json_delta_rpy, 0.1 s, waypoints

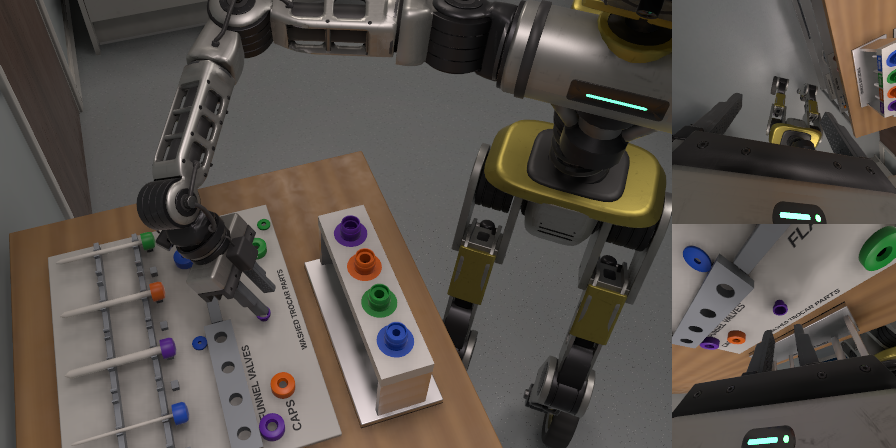R 396 -378 67, -8 49 -87, -99 -17 0, 28. L 307 150 382, 0 0 -100, 0 -100 0, 110. Base. Camera 848 -81 910, -57 -23 -79, -37 93 0

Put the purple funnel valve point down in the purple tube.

{"right": {"position": {"x": 0.1, "y": 0.0, "z": -28.6}, "rotation": {"roll": 0.2, "pitch": 0.1, "yaw": 0.5}}, "left": {"position": {"x": -0.3, "y": 0.8, "z": 0.3}}, "base": {"forward": -0.2, "left": 0.1, "turn_left": 0.0}}
